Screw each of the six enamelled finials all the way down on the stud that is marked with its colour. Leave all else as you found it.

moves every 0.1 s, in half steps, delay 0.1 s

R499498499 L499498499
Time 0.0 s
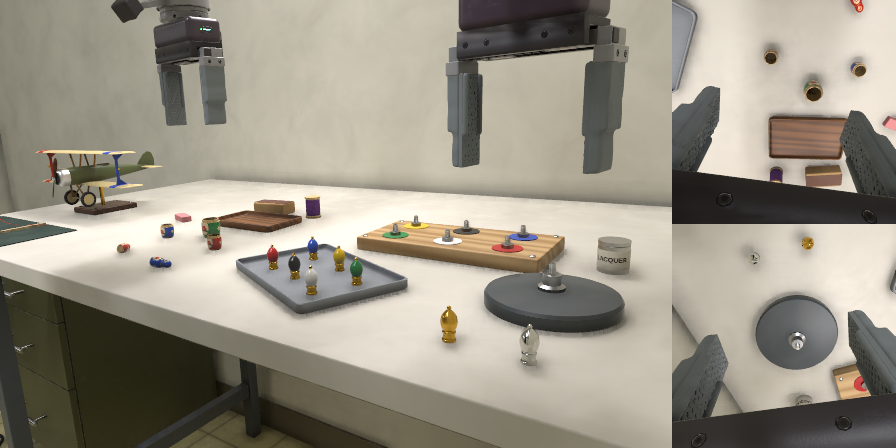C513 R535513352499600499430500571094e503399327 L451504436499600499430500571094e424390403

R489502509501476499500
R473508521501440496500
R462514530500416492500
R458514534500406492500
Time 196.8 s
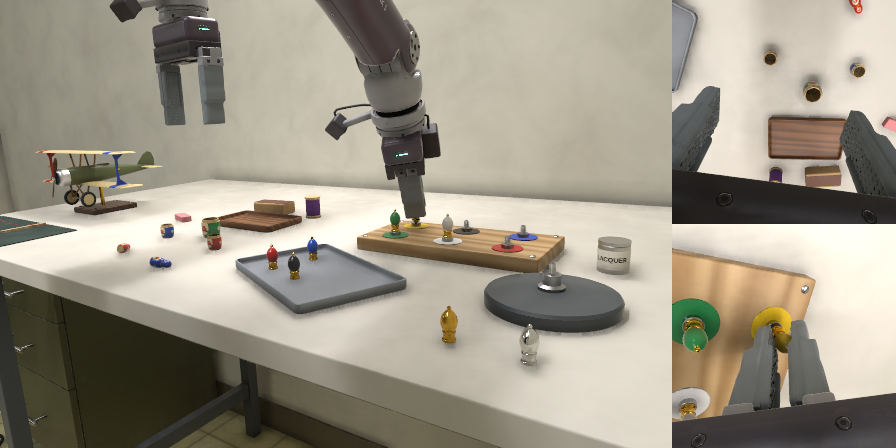C513 R527538435519592535526461588013e487460357 L451504436499600499430500571094e415406392

R500500497524608544500
R500502497524608544500
R500502497524610544500
R500502497521610544500
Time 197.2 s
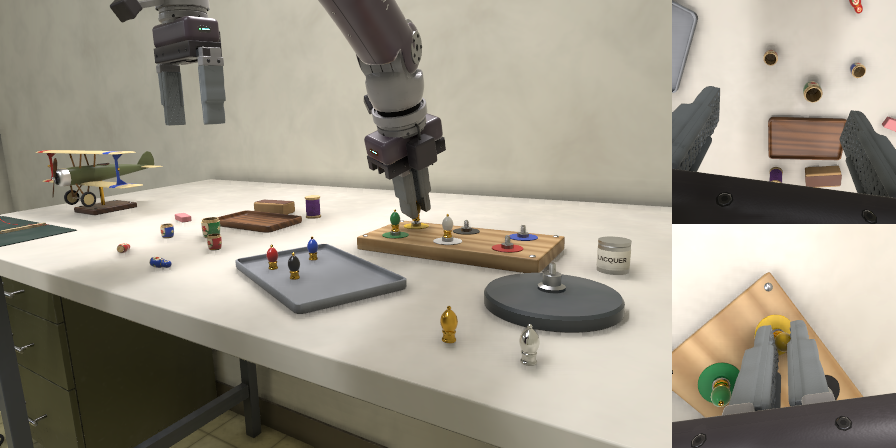C513 R527538435518591536594473520012e487460357 L451504436499600499430500571094e415406392

R500502497520602540500
R500500497513560524500
R499500499503508503512
R499500499490452482500
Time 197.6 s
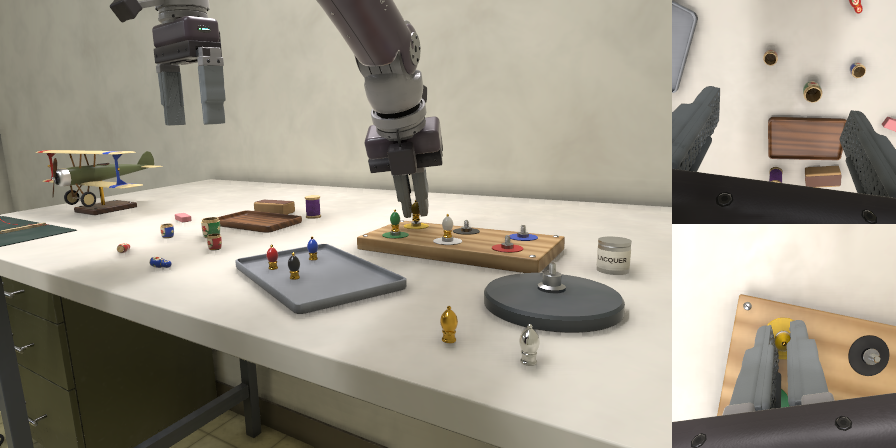C513 R527538435519591536596491474012e487460357 L451504436499600499430500571094e415406392

R500500497481410465500
R500496497479392456500
R499496496477390455500
R497498497477390455500
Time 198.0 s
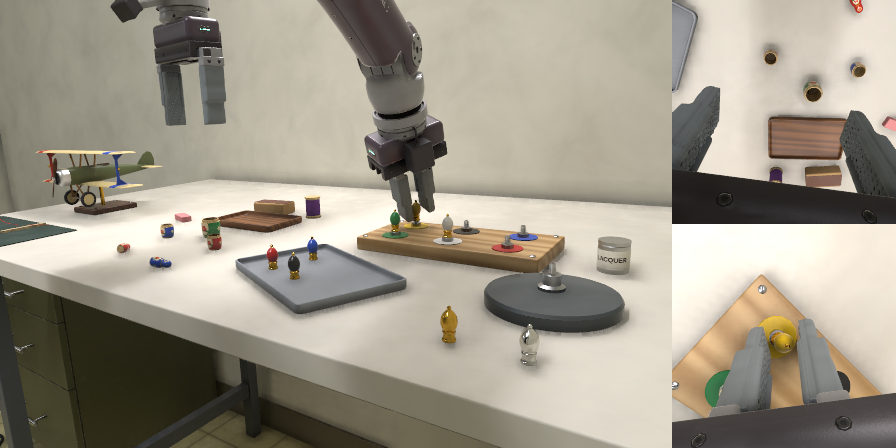C513 R528538435519592536581465548024e487460357 L451504436499600499430500571094e415406392

R499498499479390456500
R500498497479392456500
R500498497477392455500
R499498496477390455500
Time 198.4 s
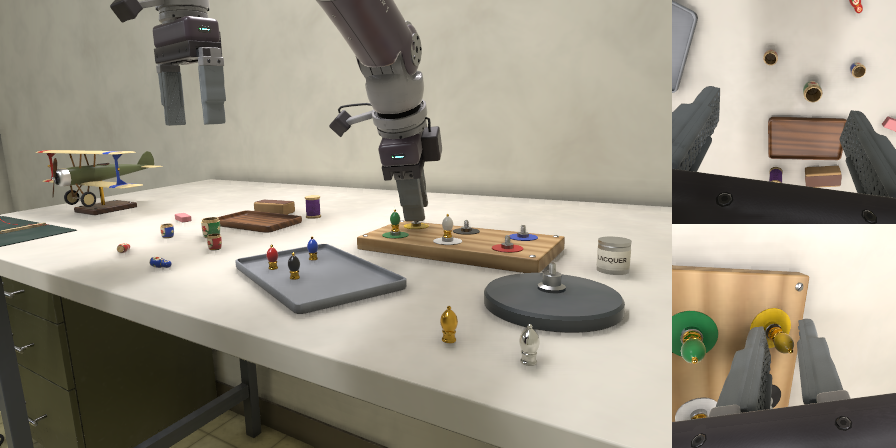C513 R528538435519591536506463593024e487461357 L451504436499600499430500571094e415406392

R499498496479390456500
R499496496479392456500
R499498496477392455500
R500498497477390455500
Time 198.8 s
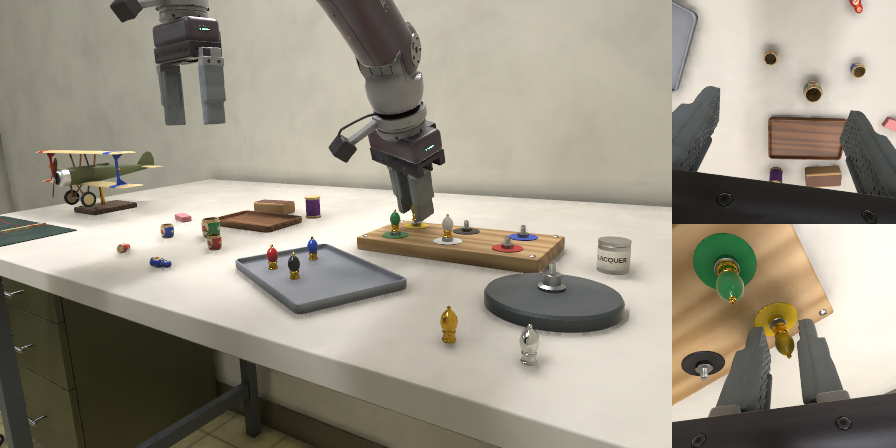C513 R527538435519591536435484574024e487460357 L451504436499600499430500571094e415406392

R499496499477390455500
R500498497477392455500
R499498496477392455500
R499498496477390455500
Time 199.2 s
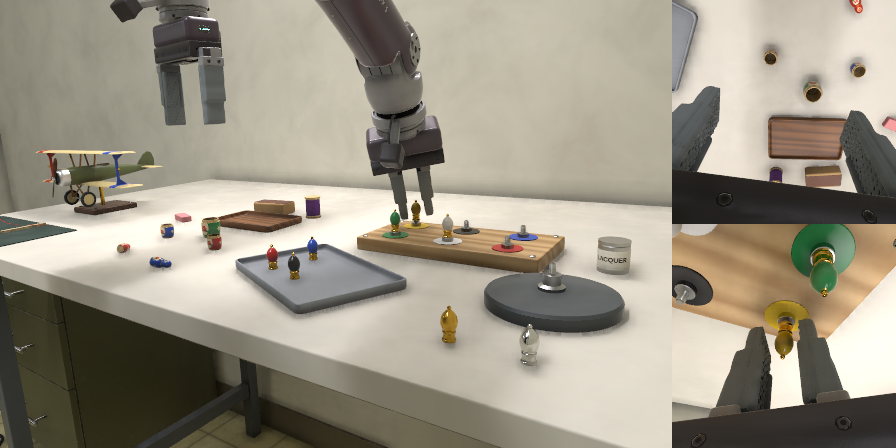C513 R528538435519591536402520502024e487460357 L451504436499600499430500571094e415406392

R499498496479390456500
R500498497479392456500
R500496497477392455500
R499496499477390455500
